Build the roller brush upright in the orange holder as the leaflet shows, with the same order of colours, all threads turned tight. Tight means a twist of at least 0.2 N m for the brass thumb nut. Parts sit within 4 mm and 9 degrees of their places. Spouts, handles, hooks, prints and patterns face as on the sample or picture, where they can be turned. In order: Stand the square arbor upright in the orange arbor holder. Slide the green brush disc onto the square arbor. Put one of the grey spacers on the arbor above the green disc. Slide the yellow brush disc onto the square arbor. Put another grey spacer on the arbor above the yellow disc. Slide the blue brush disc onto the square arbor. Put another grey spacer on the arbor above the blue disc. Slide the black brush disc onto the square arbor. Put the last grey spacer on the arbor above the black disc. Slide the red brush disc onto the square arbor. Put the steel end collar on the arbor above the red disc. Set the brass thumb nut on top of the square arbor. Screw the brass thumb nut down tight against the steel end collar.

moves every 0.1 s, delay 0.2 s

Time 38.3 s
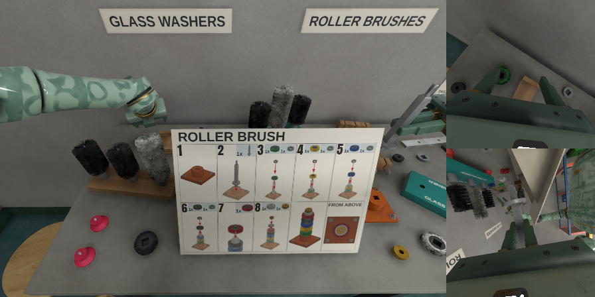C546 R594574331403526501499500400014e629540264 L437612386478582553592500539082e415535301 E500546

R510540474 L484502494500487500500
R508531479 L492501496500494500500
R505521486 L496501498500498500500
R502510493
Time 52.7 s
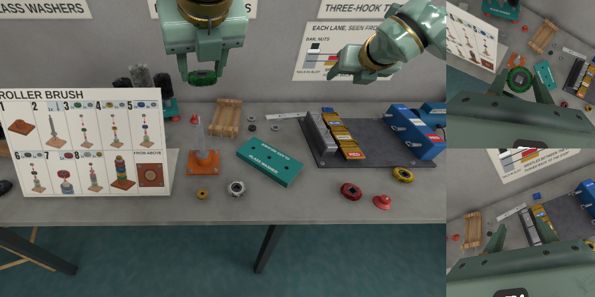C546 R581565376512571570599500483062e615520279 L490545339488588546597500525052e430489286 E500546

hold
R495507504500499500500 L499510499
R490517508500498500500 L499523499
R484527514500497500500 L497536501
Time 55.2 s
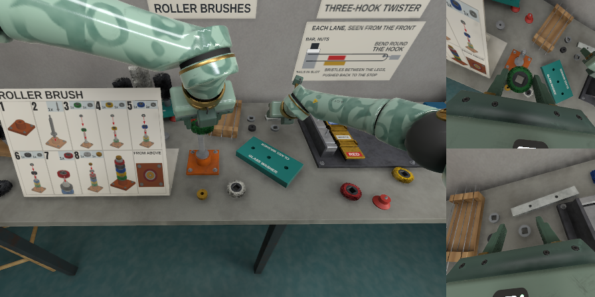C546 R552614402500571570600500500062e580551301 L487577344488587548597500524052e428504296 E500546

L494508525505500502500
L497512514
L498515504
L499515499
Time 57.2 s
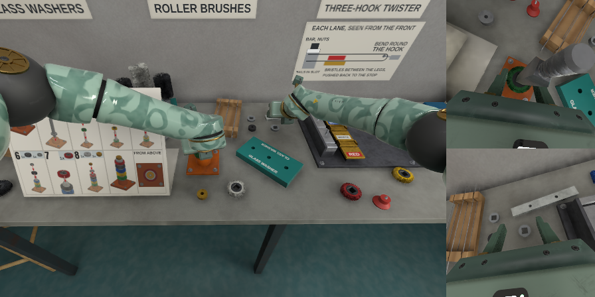C546 R552614402500571570600500500062e580551301 L484616359487582556597500523052e434532305 E500546

hold
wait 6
L500500500500500500524
hold
hold
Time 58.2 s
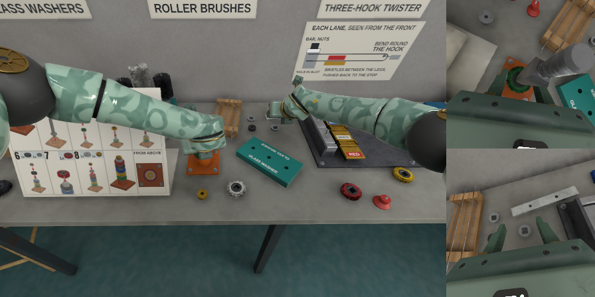C546 R552614401500571570600500500062e580551301 L484616359487582556597500523052e434531305 E500546

L500499499
L500497498
L501492494
L502486490
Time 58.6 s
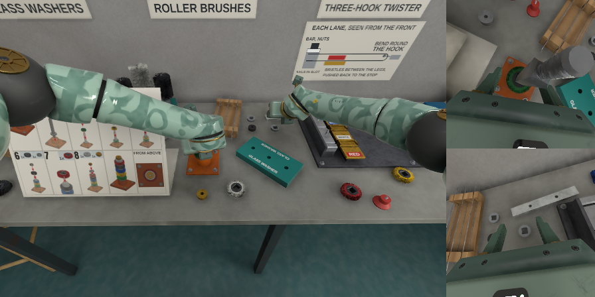C546 R552614401500571570600500500062e580551301 L484616359487582556597500523076e434531305 E500546

L503480486
L504477483
L504480486
L503486490
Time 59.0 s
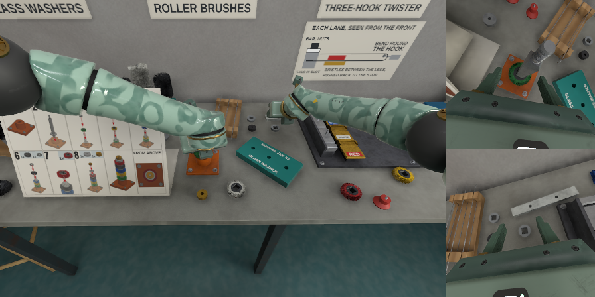C546 R552614401500571570600500500062e580551301 L485610354487582556597500523076e433527304 E500546

L501492495
L501497498
L500499499
hold
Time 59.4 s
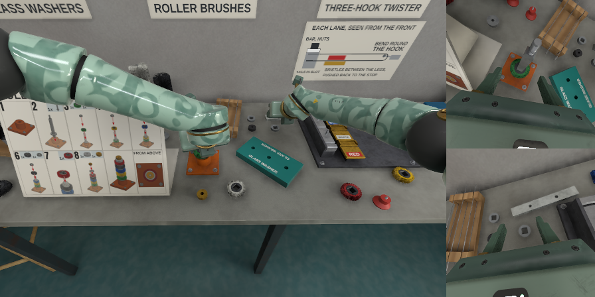C546 R552614401500571570600500500062e580551301 L486604351487582556597500523076e432522303 E500546

hold
R500501500500500500494
R501509500501500500500
R501518500
R501524500
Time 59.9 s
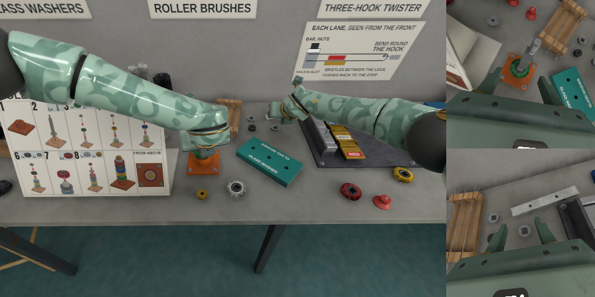C546 R552616402500571571600500500056e580552301 L486604351487582556597500523076e432522303 E500546

R500524500
R500519499
R499512499
R500506500
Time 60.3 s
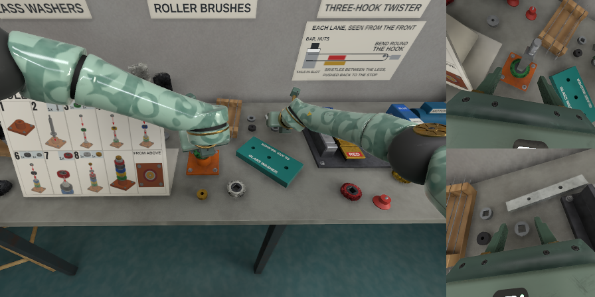C546 R552626402500571571600500500056e576559301 L486604351487582556597500523076e432522303 E500546

hold
hold
R500499499500501500472
hold
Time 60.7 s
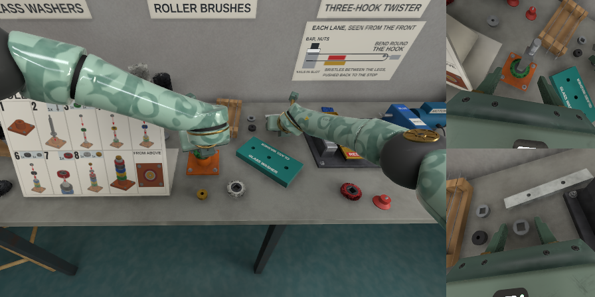C546 R552628402500571571600500500056e575560301 L486604351487582556597500523076e432522303 E500546

hold
hold
hold
R500499500500500500496
hold
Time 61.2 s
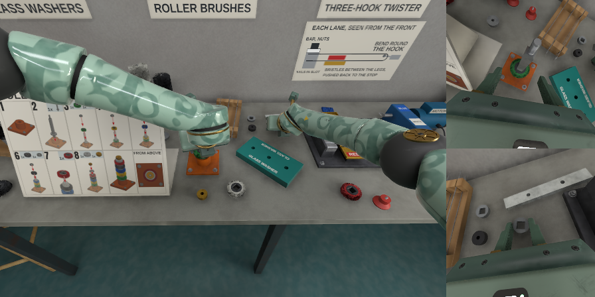C546 R552628402501571571600500499032e575560301 L486604351487582556597500523076e432522303 E500546

R500499499
hold
hold
R500489500 L497490495
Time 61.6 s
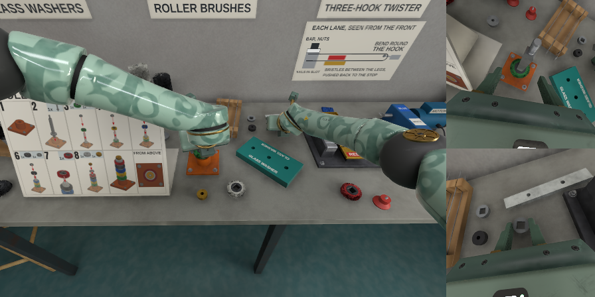C546 R552628402501571571600500499032e575560301 L486604351487582556597500523076e432522303 E500546

R499478499500499500500 L494479490
R495469494499495499500 L491467485
R489466490499490498500 L488460481
R479469484498483498500 L486457479
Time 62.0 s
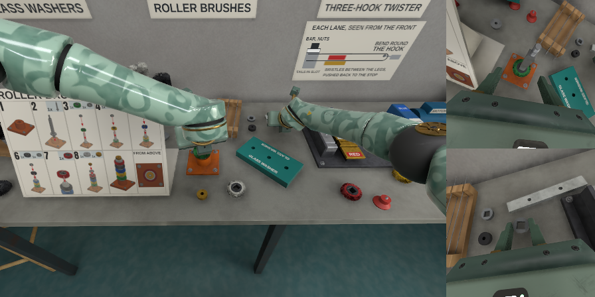C546 R552622401500571571600500501032e577557301 L484598348487582556597500523076e430518302 E500546

R469473478497476497500 L486456479e480467481
R465475475496473496500 L483456481e478468478
R465475473496472496500 L479458483499500500500
R465476473496472496500 L469467489
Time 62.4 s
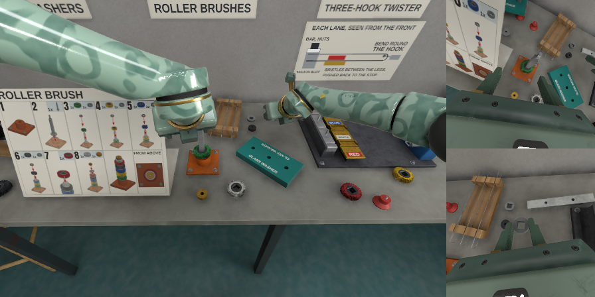C546 R539608393481574564594495533032e587545300 L477577339487582556597500523076e419502293 E500546

R466476473496472496500 L459477498
R465476473496472495500 L453488505
R465476472496472495500 L451496510500500500500
R466476472496472496500 L452499512
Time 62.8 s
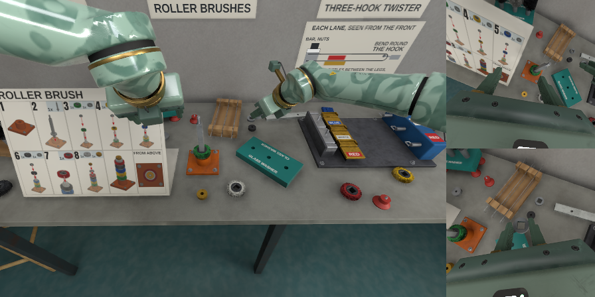C546 R527599383464579550576493565032e589539299 L463567337487582556597500523076e407498285 E500546

R467476471496472496500 L455499511e470508480
R467476471496472496500 L465499509
R468476471496472496500 L477499505
R469476472496472496500 L488500503
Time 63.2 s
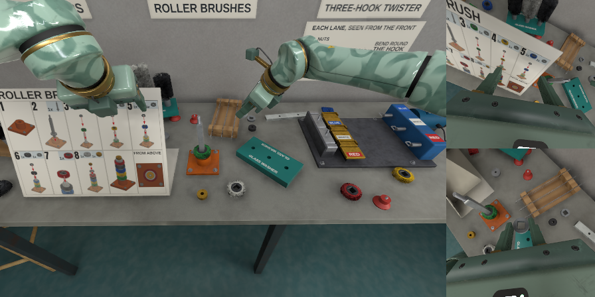C546 R512589371453584528543494590032e585534300 L443567342487582556597500522076e391502276 E500546

R471478473496474496500 L496500501
R477482479497480497500
R485488486498487498500 L500499499
R492493492499493499500
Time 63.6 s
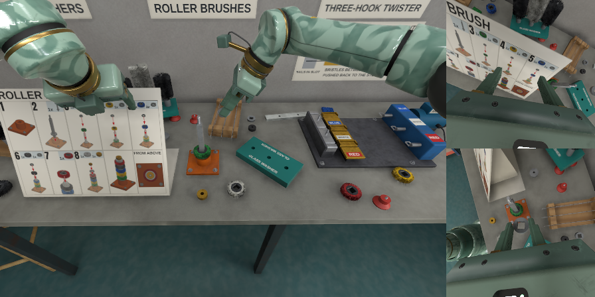C546 R499578359452588502502498600032e572528303 L439567343487582556597500523076e387503273 E500546

R497497497499497499500
hold
hold
R501500499
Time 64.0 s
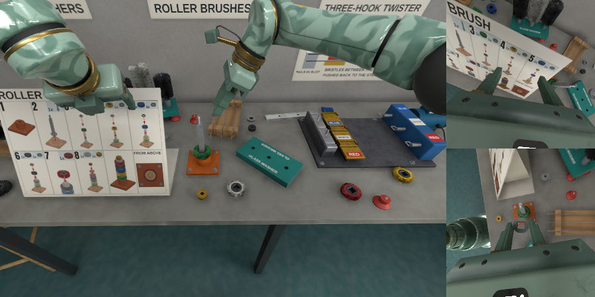C546 R496576357453588498495500600032e569527303 L439567343487582556597500523076e387503273 E500546

hold
hold
R493500500500497505500
R486500500499493510500
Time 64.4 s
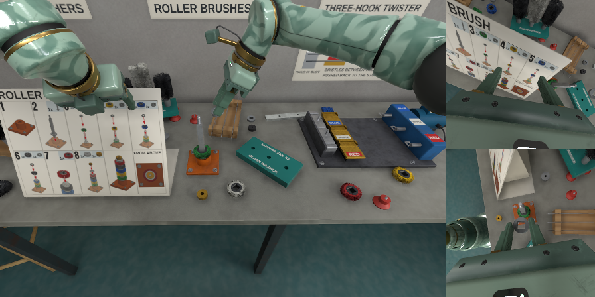C546 R496577357453588498495500600032e569527303 L439567343487582556597500523076e387503273 E500546

R482500501498491513500
R480500501498490515500
R481502501498491515500
R483504500498492512500
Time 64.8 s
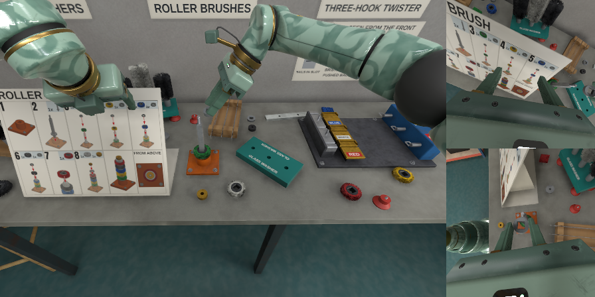C546 R489577357439579489482501598032e564534304 L439567343487582556597500523076e387503273 E500546

R490509500499495507500
R496513500
R500516500
R501516500
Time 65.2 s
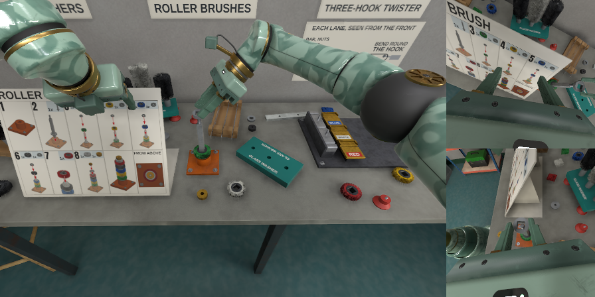C546 R484581357431571482475500597032e558540305 L439567343487582556597500523076e387503273 E500546

R500518500
R500521500
R500526499
R500530500
